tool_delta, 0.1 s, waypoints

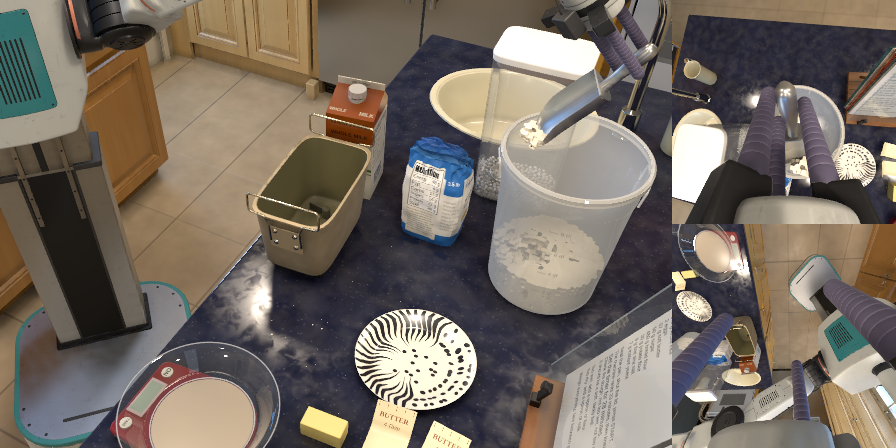R -454 383 774, 0 100 0, -95 0 -30, 116. L 424 514 871, 66 75 -11, -13 -4 -99, 31. Camera 963, 0 69 72, 100 0 0

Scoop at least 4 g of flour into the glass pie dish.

R500500501500500500500 L500500500500499500470
